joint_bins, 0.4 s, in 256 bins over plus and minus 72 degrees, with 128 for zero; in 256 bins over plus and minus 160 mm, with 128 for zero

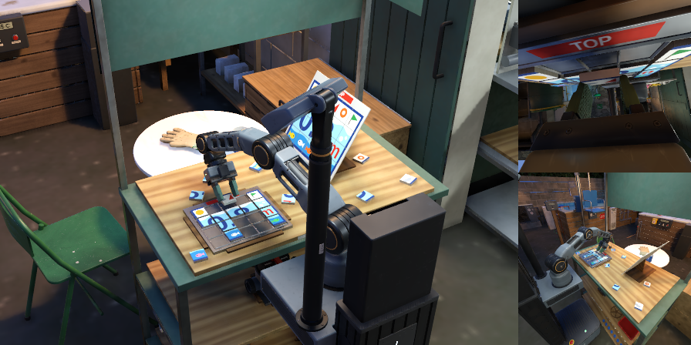R joints -13 60 57 10 107 12, 518 134 78, -70 1 -71, -1 -100 0, 45. Torso joints 493. Base. Camera -1122 898 1419, 72 -39 -57, -48 -88 -1

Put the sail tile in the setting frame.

128 130 129 128 124 128 98 128 128 128 128
